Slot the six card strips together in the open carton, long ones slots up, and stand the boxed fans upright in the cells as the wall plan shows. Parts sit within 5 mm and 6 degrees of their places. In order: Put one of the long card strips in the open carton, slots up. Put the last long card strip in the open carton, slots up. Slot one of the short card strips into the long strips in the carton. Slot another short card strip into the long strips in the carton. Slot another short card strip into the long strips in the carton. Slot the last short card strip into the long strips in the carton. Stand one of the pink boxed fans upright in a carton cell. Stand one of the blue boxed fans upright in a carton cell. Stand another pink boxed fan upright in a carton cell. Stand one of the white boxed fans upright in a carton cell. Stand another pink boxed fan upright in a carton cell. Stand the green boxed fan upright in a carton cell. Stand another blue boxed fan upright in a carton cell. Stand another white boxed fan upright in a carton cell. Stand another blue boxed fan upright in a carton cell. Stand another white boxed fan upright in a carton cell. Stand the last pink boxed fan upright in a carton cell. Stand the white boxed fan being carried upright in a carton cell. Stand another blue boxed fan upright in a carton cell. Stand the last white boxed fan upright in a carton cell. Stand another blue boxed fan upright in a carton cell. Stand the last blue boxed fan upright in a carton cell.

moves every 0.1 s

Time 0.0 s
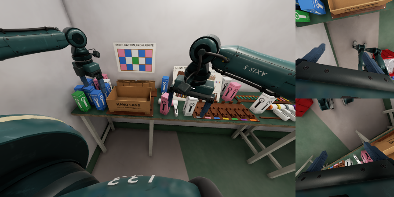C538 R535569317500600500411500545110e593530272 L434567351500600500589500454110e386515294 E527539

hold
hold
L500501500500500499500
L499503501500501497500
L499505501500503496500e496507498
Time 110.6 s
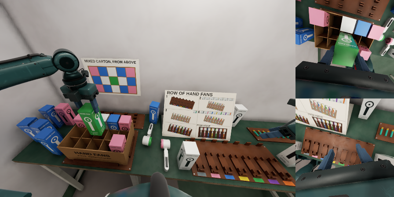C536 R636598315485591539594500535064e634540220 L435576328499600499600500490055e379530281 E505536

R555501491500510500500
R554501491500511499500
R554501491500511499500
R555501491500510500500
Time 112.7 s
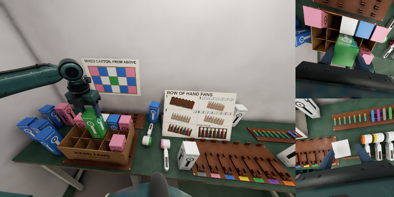C536 R689599306500591541600500501064e634545232 L435584329499600499600501490055e378533281 E505536

L500527499
L500533500
L500535500
L500533500
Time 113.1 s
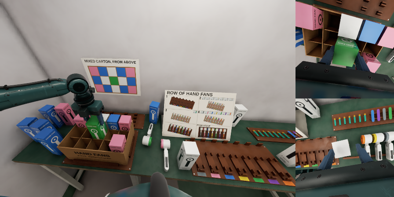C536 R689599306500591541600500501064e634545232 L435598329499600499600501490055e378538281 E505536

L500528500e501506502
L500520500e501503502
L500512500e501502501
L500507500
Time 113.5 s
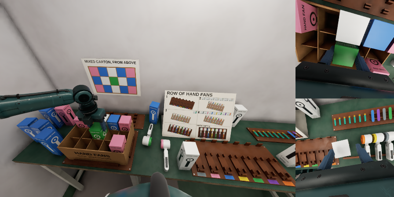C536 R689599306500591541600500501064e634545232 L435608329500600499600500490055e379540282 E505536

L500503500
hold
R500500500
hold
hold
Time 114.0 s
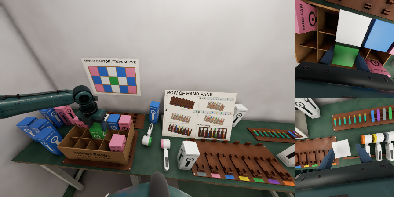C536 R689599306500591541600500501064e634545232 L435608329500600499600500490055e379540282 E505536

L500500500500500500510
L500500500500500500509
hold
hold
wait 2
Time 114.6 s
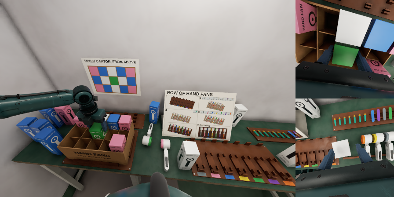C536 R689599306500591541600500501064e634545232 L435608329500600499600500490064e379540282 E505536

L500497500
L500492500
L500483500
L499472500
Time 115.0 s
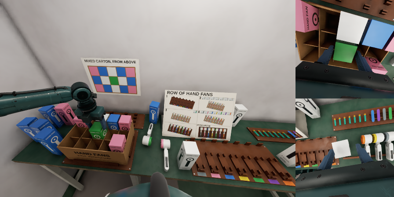C536 R689599306500591541600500501064e634545232 L435603329500600499600500490064e378539282 E505536

L491470500500501500500
L478476501
L464487503500502500500
L453497504500503500500
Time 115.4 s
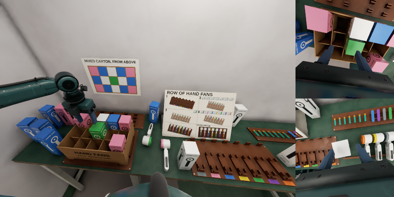C536 R689599306500591541600500501064e634545232 L423594330500600500599500488064e375537275 E505536

L447502504500503500500
L446504504500502500500
L446504505500502501500
L446503505500503501500
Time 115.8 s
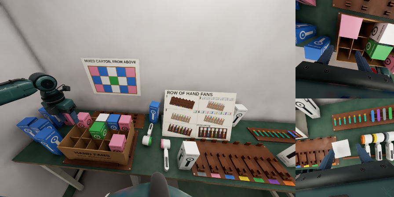C536 R689599306500591541600500501064e634545232 L399596332500600499599500484064e370540265 E505536

L446503504500503500500e496500486
L446504504500503500500e498499490
L446504505500503501500e498500494
L446503505500503501500e499501498
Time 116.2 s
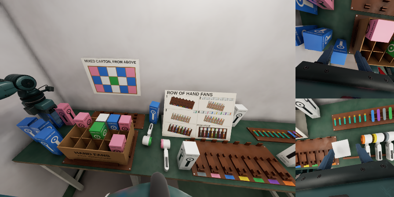C536 R689599306500591541600500501064e634545232 L376597334501600499598499480064e368540260 E505536

L449502504e501500501
L455503504501502500500
L467502504
L479501502500502501500
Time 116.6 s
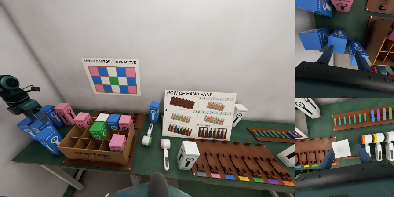C536 R689599306500591541600500501064e634545232 L358599336501600500597499477064e368540261 E505536

L489500501
L495500501
hold
hold
hold
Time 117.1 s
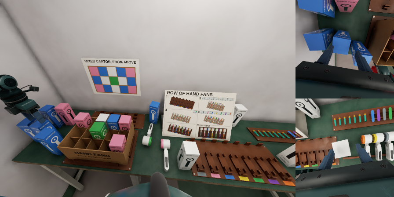C536 R689599306500591541600500501064e634545232 L356598336501600500597499476064e369540262 E505536

L498503500500499500500
L495506500500498500500
L493512500500497500500
L492517501500497500500
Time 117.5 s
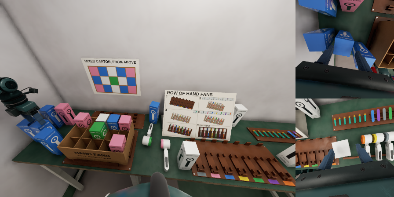C536 R689599306500591541600500501064e634545232 L354602336501600500598499479064e369541263 E505536

L495520501500498500500
L498521500500499500496
L500516500
L500510500501500500496
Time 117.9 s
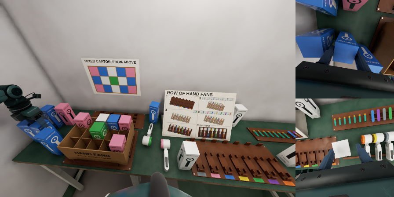C536 R689599306500591541600500501064e634545232 L353610336501600500598499481057e369542265 E505536

L500505500
L500502500500500500496
L500500500
hold
hold
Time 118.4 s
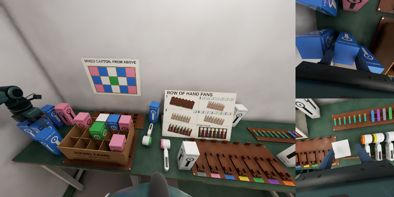C536 R689599306500591541600500501064e634545232 L353611336501600500598499481056e369543264 E505536

L500495500500500500496
L500488500
L500476500
L500465500
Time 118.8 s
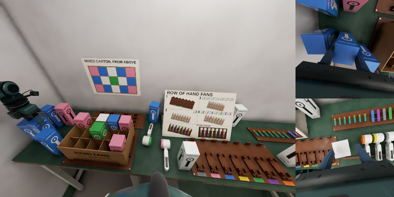C536 R689599306500591541600500501064e634545232 L353604336501600500598499481055e369542264 E505536

L501456500
L501451500
L501448500e502487503
L502448500
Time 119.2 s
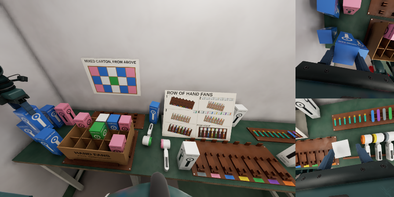C536 R689599306500591541600500501064e634545232 L353582336501600500598499481055e369538263 E505536

L508450500
L516455499
L531468498500499500500
L544482496
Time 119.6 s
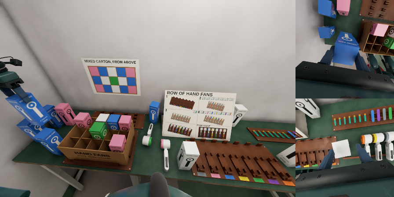C536 R689599306500591541600500501064e634545232 L363565335500600500598500481055e370534265 E505536

L550492495499499500500
L553496495499498499500
L553498495
L553498496500499499500e502495503
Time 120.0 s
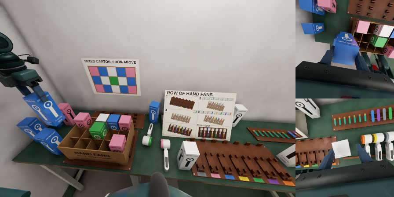C536 R689599306500591541600500501064e634545232 L386563333500600499599500483055e370534264 E505536

L553498496500499499500
L553497495500499499500
L553498495500498500500
L554498496
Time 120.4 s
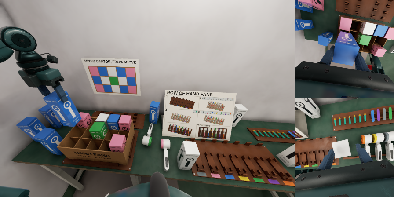C536 R689599306500591541600500501064e634545232 L408562330499600500599501486055e372531269 E505536

L554498496500499499500
L553497495500499499500e513487520
L552497495500499499500
L552497496500499499500
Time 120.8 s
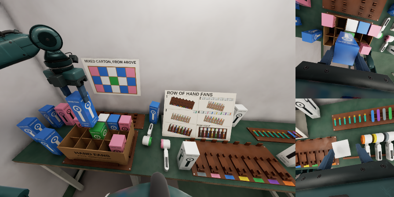C536 R689599306500591541600500501064e634545232 L431561328499600500599501487055e378526278 E505536

L552498496499499500500
L552497496500498500500
L552497495e527486525
L550498495500499499500e529485523
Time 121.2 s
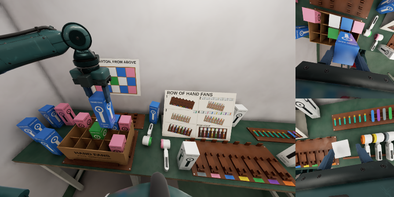C536 R689599306500591541600500501064e634545232 L454560326499600500599501489055e389521290 E505536

L541502496
L531510498500499500500
L517521499
L506530499
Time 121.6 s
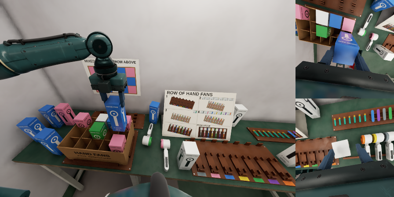C536 R689599306500591541600500501064e634545232 L466566325499600500600501491055e398520297 E505536

L500529500
L499522501
L499515500
L500509500
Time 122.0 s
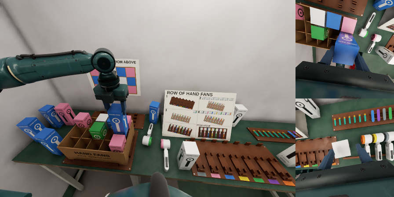C536 R689599306500591541600500501064e634545232 L465575325499600500600501491055e397524298 E505536

hold
L500500500
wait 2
R497503501 L500503499
R494508502500499500500 L500506499501501499500
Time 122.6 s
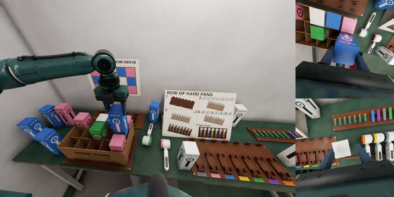C536 R688599306500591541600500501064e634545232 L466576325499600500600501491055e397525298 E505536

R492515503 L500510499
R492520503500499500496 L500513499
R495518502 L501516500
R498513501 L502518500e501505502
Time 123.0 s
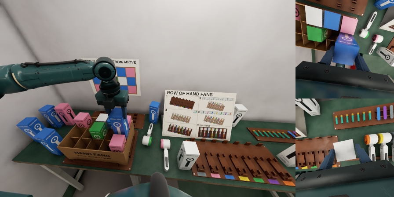C536 R685607307499591541600500502060e634546231 L466582325500600501599500490055e396528298 E505536

R500506500500500500496 L501522499e501506502
L500527500e500509502
R500500500500500500496 L499533500
L499536500
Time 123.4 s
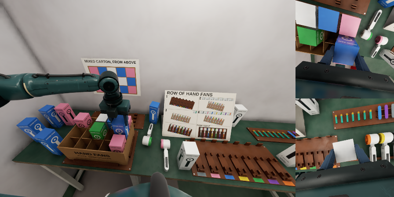C536 R685608308499591541600500502056e634546232 L466594325500600501599500490055e396532299 E505536

L500533500
L500528500
L500520500
L500513500
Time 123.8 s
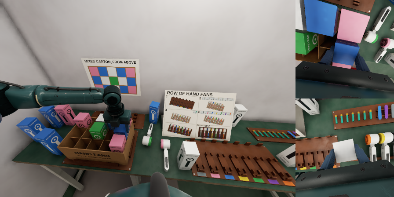C536 R685608308499591541600500502055e634546232 L466607325500600501599500490055e397538300 E505536

L500506500
L500503500
hold
hold
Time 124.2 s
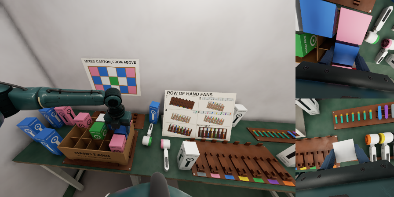C536 R685608308499591541600500502055e634546232 L466609325500600501599500490055e397539300 E505536

R500495500500500500506 L500501500500500500510
R500487500 L500501500500500500509
R499474500
R498464500 L499499500
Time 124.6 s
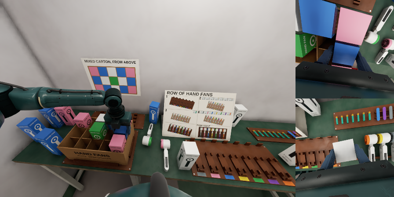C536 R685603307499591541600500503055e634545231 L466609325499600501599501490064e397539300 E505536

R494454500 L499494500
R488450501 L500487500
R481450502 L500477500e499486498
R473454503 L498471500
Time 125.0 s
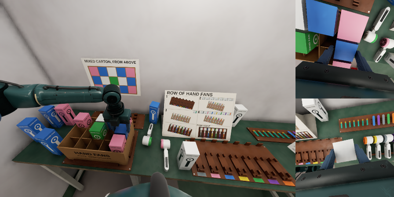C536 R680581308500591541600499502055e634541227 L466603325500600501599500490064e396536300 E505536

R465461504 L490473500499503501500
R459468504500498501500 L480479501498506501500
R456478504500491501500 L467490503498510502500
R455486504500485500500 L456498505497513504500
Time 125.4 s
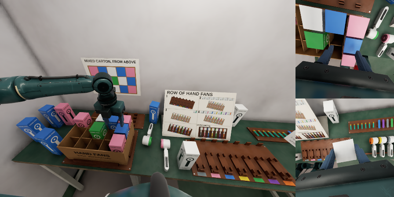C536 R663567309497591541600499508055e634539222 L457594326498600499598502481064e391532295 E505536

R451491505500484500500 L449502505496515504500
R447495505500485501500 L447503505496516504500
R445497505500488501500 L445503505496517504500e480500476
R445498505500490501500 L445502505496517505500
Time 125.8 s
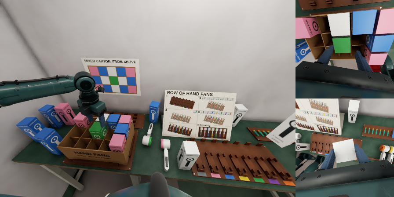C536 R640564311489591539596499529055e634539220 L434595328492599494590505458064e381534284 E505536

R445498505500490501500 L446502505497516505500
R444499505500490500500 L446502506497516504500
R444499505500490500500 L445502506496517504500
R445498505500490501500 L446502506496517504500
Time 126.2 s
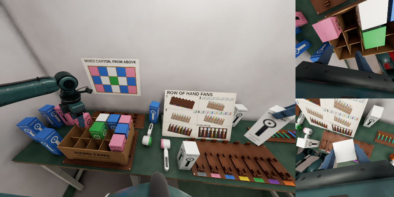C536 R615564314483591537590499543055e634539223 L410595331484598491577507436064e375536275 E505536

R446498505500490501500 L446502506496517505500
R445498505500490500500e500503524 L446502506497517505500
R445498505500490500500e499501528 L446502506497516504500e497499492
R445498504500490500500 L446502506497516504500
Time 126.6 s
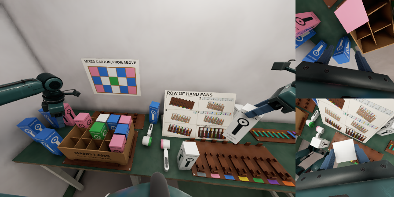C536 R591564316477591534583500556055e634541234 L386597333476597491559507419064e371538269 E505536

R446498505500490501500 L446502506497517504500
R446498505500490501500 L446502506496517504500
R445498504500490500500e489501541 L446502507496517505500e500501498
R445498505500490500500e486499543 L446502507497516505500
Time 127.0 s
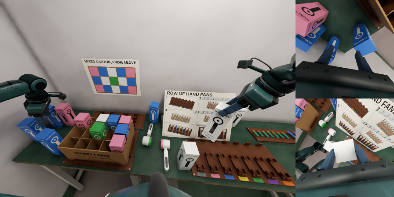C536 R567563317472591530573500568055e630543251 L362598336469595492536504407064e370538266 E505536

R445498505500490500500e482498545 L446501507497516504500
R445498505500490500500 L447501507497516504500
R445498505500490501500 L453501507497515504500
R446499504500490501500 L461501506498513503500
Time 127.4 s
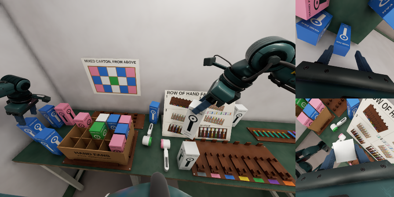C536 R543562320468592525562500579055e620542271 L340598339463593496514501401064e371539268 E505536

R446498504501491500500 L473501505499509503500
R445497505501491500500 L484500503499506502500
R445498504500490501500 L493500502
R446498504500490501500 L498500501
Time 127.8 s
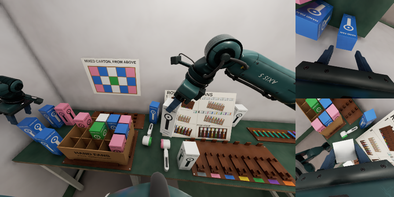C536 R518562321465591520549500587055e604540289 L331599340460592498504499400064e372539269 E505536

R446498504500490500500
R446498505500490500500
R446498505500490500500
R446498504501491501500
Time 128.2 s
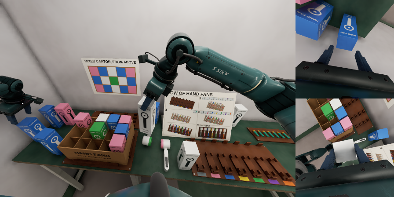C536 R494561324463592514535500594055e583538300 L331599340460592498504499400064e372539269 E505536

R446498504501491501500
R446498504500490501500
R447498505500490500500
R449498505501491500500
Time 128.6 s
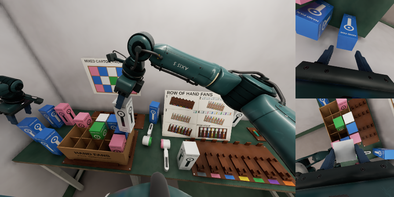C536 R470560325461592508521500598055e561535304 L331599340460592498504499400064e372539269 E505536

R455498504501492501500
R461498503500493501500
R469499503500495501500
R477500502500496500500
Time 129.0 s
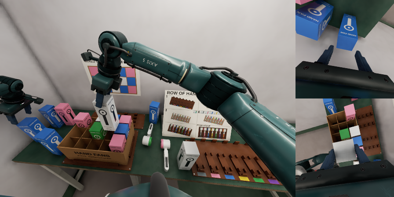C536 R453560327459591504511500599055e543533303 L331599340460592498504499400064e372539269 E505536

R488503502
R497505501
R501504501500500501500
hold
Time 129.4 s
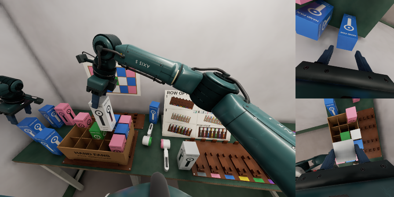C536 R449562327459591503509500600055e540534303 L331599340460592498504499400064e371539269 E505536

hold
hold
R500505500 L500505500
R500511500 L500512500
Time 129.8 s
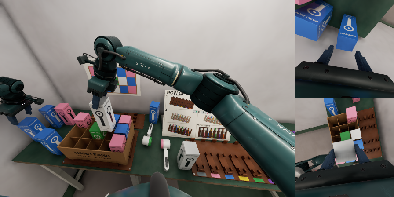C536 R449563327459591503509500600055e540534303 L331600340460592498504499400064e372539270 E505536

R500518500 L500521500
R500522500 L500526500500500500496
R500520500 L500522500
R500515500 L500514500501500500500
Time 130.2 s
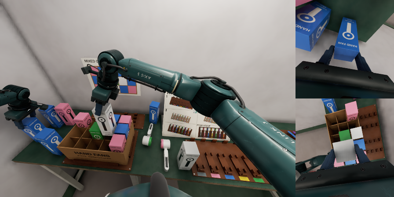C536 R449572327459591503509500600055e542539303 L331610340460592498504499400060e372542271 E505536

R500510500501500499500 L500507499501500500496
R500508500
R500510500 L500500500500500500496
R501513500
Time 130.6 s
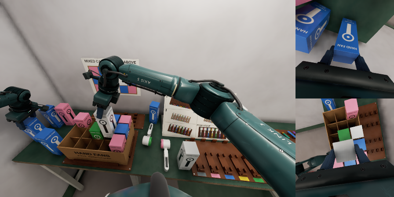C536 R449577327460591504509499600055e542541303 L331611340460592498504500400056e372542271 E505536

R501515500
R500517500
R500523499
R500527497501500500500
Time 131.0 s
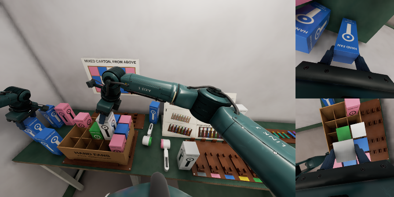C536 R449586327460591504509499600055e543545303 L331611340460592498504500400055e372542271 E505536

R500530497503500500500
R500531497503500500500
R500527498
R500521499
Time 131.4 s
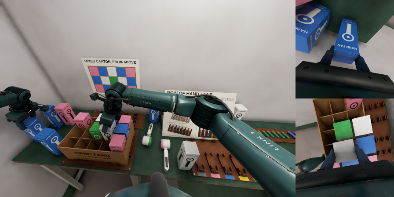C536 R449598326460591507509496600055e544552303 L331611340460592498504500400055e372542271 E505536

R500515501
R501511500
R500509500
R500508500
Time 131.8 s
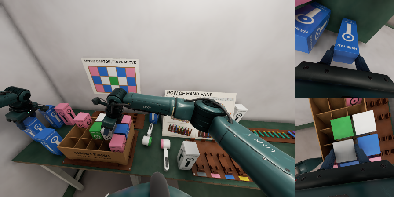C536 R449603326460591507509496600055e544555303 L331611340460592498504500400055e372542271 E505536

R500507500
R501506500
hold
R500501500
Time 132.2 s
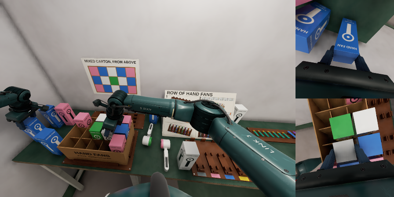C536 R449605326460591507509496600055e544556303 L331611340460592498504500400055e372542271 E505536

hold
hold
R500501500500500500510 L500494500
R500501500500500500505 L501487500
Re500500500 L501475500e498491497
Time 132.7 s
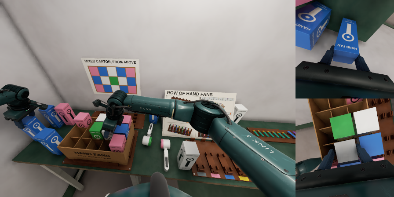C536 R449606326460591507509496600060e544556303 L331607340460592498504500400055e372542270 E505536

R500499501 L501464500e498487496
R500494500 L504455500e498487494
R500488499501499500504 L510451500e498489495
R502477500 L522455501e498493496
